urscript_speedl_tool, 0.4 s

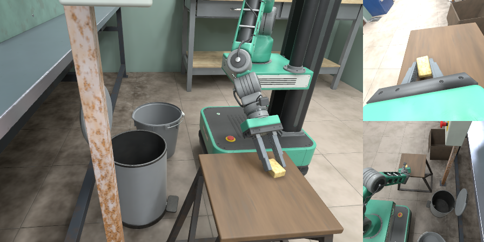R 283 470 573, 24 64 -73, -95 0 -31, 36. Camera 945, 2 50 87, 100 -3 0

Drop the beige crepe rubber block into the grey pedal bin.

speedl(in_tool([0.063, 0.054, -0.128, -0.17, -0.02, 0.17]), a=5)
rq_move(255)
